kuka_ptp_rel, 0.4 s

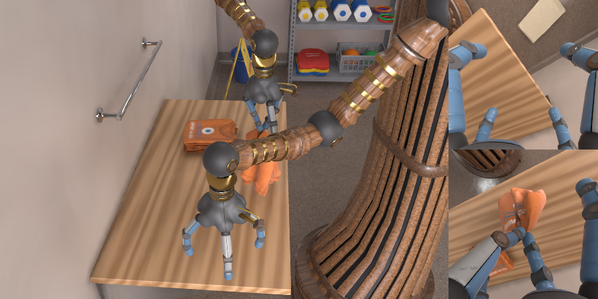R joints 32 85 -111 127 73 -76 98, 467 -42 278, 0 0 -100, 100 1 0, 0, tips 0 -8 182, 116 0 177, 2 9 183, -116 0 177. L joints -21 34 48 87 -26 -110 -129, 706 361 189, 0 0 -100, 15 99 0, 160, tips 0 90 179, 89 0 179, 0 -90 179, -89 0 179. Torso joints 547. Base. Camera 891 1173 1080, -19 -80 -57, -97 25 -3

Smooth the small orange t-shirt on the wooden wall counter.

R: PTP_REL {A1 -0.23, A2 -1.40, A3 -1.23, A4 -3.02, A5 -1.17, A6 0.99, A7 -2.15}
L: GRIP(160.6)
